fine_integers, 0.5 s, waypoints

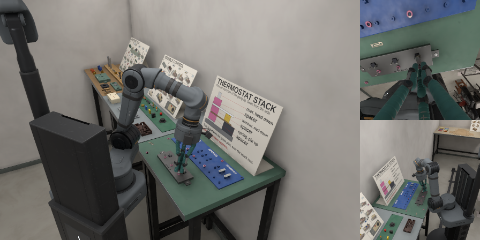R 207 -205 44, -21 13 -97, -6 -99 -12, 9. Base. Camera -506 -617 713, 76 43 -48, 49 -87 -1
20710,-20521,4405,-29970,657,3168,948,0,0,0

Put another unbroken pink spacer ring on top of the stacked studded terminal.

20508,-20372,4229,-31007,677,1065,0,-3,1,3
